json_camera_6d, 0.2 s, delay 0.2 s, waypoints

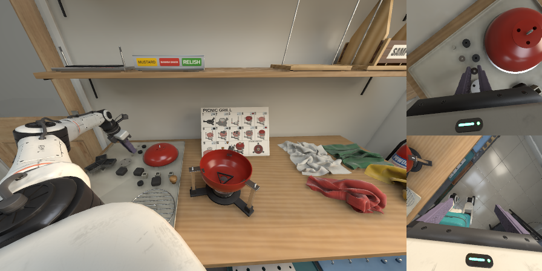R 308 128 24, 0 87 50, 64 38 -66, 128. L -424 88 809, 15 67 73, 90 21 -38, 20. Base. Head 50 30. Camera 1381, 0 -87 -50
{"right": {"position": [0.308, 0.128, 0.024], "rotation": [0.766, -0.320, 0.557, 0.643, 0.381, -0.664], "gripper": 0.128}, "left": {"position": [-0.424, 0.088, 0.809], "rotation": [0.407, -0.715, 0.568, 0.901, 0.213, -0.377], "gripper": 0.020}, "base": [0.000, 0.000, 0.000], "head": [0.873, 0.522]}

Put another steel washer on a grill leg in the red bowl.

{"right": {"position": [0.307, 0.128, 0.023], "rotation": [0.766, -0.321, 0.557, 0.643, 0.382, -0.664], "gripper": 0.128}, "left": {"position": [-0.385, 0.081, 0.778], "rotation": [0.398, -0.721, 0.567, 0.906, 0.211, -0.368], "gripper": 0.010}, "base": [0.001, 0.000, -0.001], "head": [0.872, 0.522]}
